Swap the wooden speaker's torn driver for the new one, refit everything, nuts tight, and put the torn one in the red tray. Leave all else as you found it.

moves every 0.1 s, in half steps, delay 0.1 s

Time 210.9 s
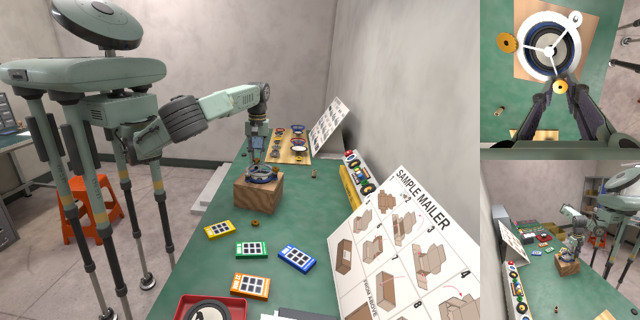C524 R513595472500600500402500518024e464538396

R501500502500466500509
R501500502500436500500
R500500500500406500500
R500500500500392500500e521548492
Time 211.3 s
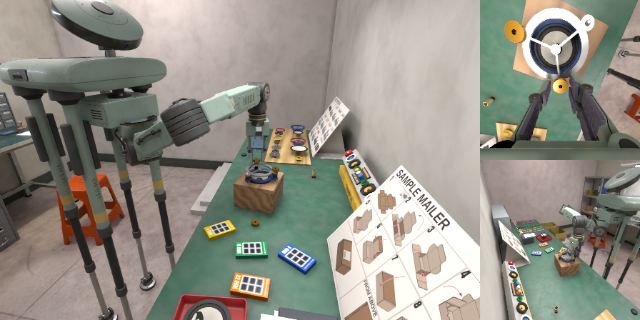C524 R513595472500600500400500492033e465541395

R500502500500390500500
R500500500500390500500
R498500501500392500500
R500500500500392500500e504508501
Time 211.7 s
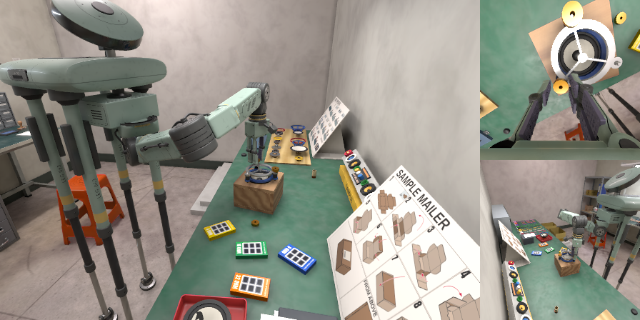C524 R513595472500600500438500422033e469550394

R500500500500392500500
R500500500500392500500e500498500
R500502500500392500500
R499500498500390500500e496492499
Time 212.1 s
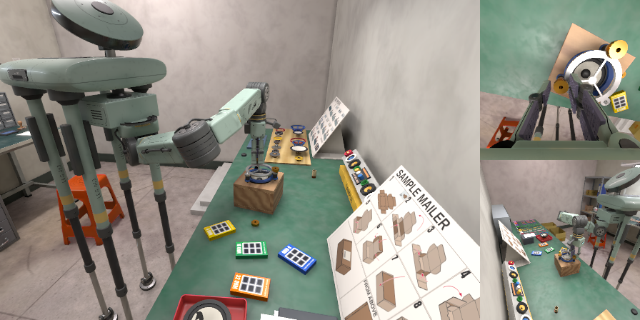C524 R513595472500600500513500401033e470553394

R500500500500390500500
R500498500500388500500e498496501
R501500502500388500500e500500500
R500500500500392500500e498496499
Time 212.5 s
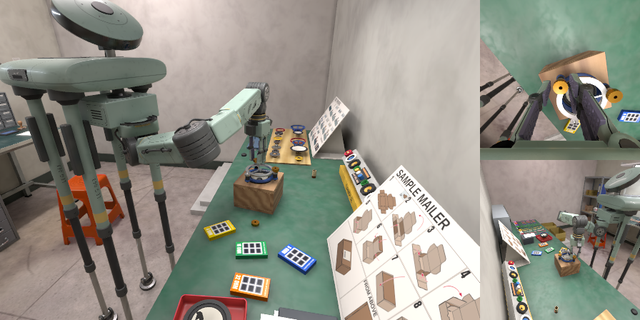C524 R513595472500600500582500442033e470553394

R500500500500388500500e498496499
R499500498500388500500e502506499
R500500500500390500500e499502498
R500500500500390500500e500500500
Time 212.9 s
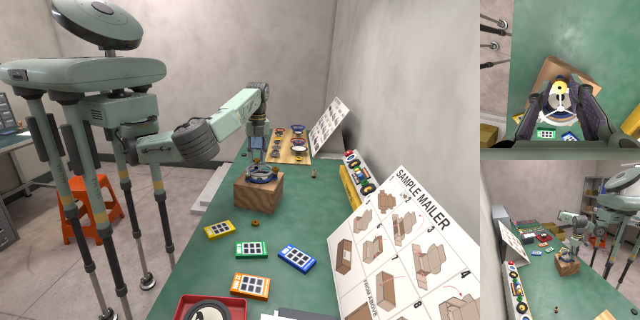C524 R513595472500600500598500519033e470553394

R500500500500390500500e496492499
R500500500500390500500
R500500500500390500500e500500500
R500500500500392500500e500500500
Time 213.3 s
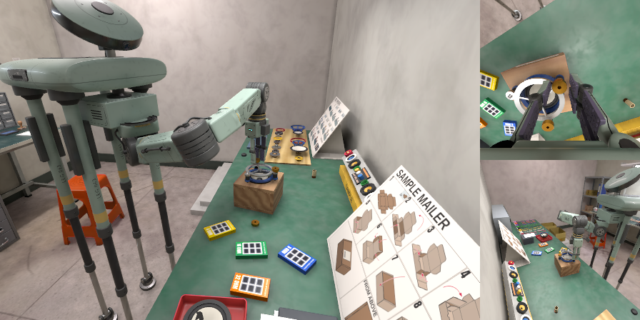C524 R513595472500600500553500585033e470553394

R500500500500392500500e496490501
R500500500500392500500
R500500500500392500500e511522501
R500500500500392500500e511522501
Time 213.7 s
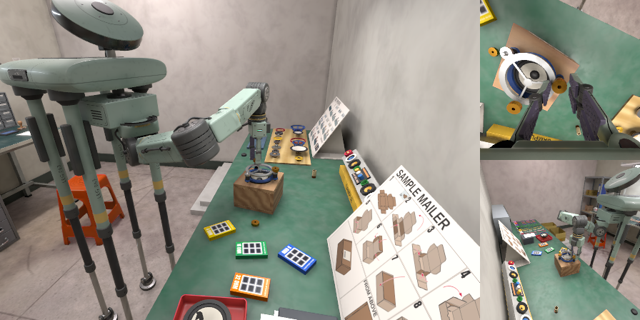C524 R513595472500600500474500597033e470553394

R500500500500398500500e501498502
R500500500500436500500
R500500500
hold
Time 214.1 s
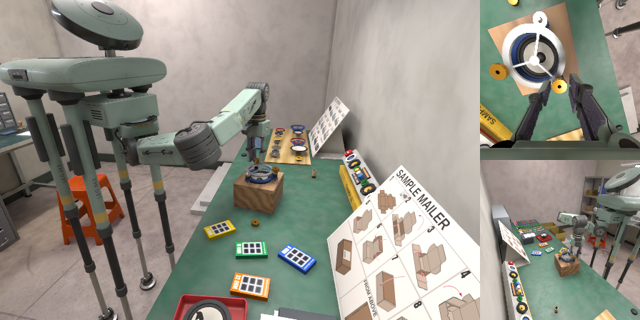C524 R513595472500600500420500559033e471555394

hold
R500500500500514500487
R500500500500532500500
R500500500500564500500
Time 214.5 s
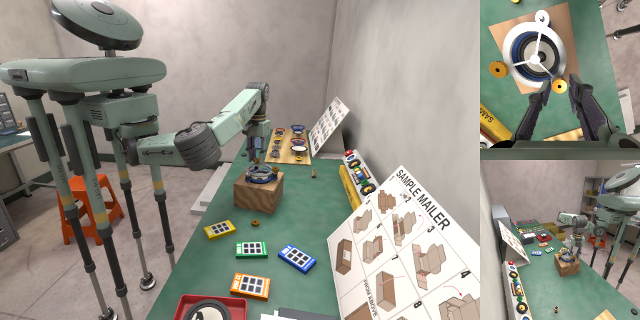C524 R513595472500600500421500561032e471555394

R500500500500594500500e481458499
R498500501500606500500
R498500501500608500500
R499500502500610500494e491476505
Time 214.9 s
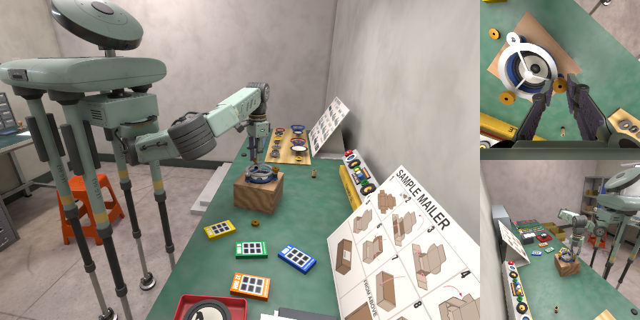C524 R513595472500600500471500596024e468547394

R499500502501608502500e497490503
R499500502501608502500e501498502
R497500503500610500500e500498500
R497500505500610500500e502502499
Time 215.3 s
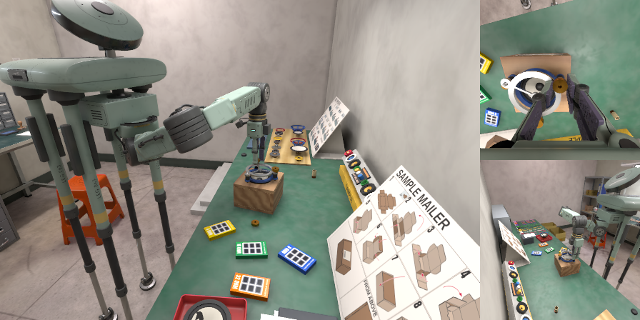C524 R513595471500600500549500587024e466544395

R499500504500610500500e501498502
R499500504502608499500e504508501
R499500504502610499500e500502500
R499500504502608499500e504508499
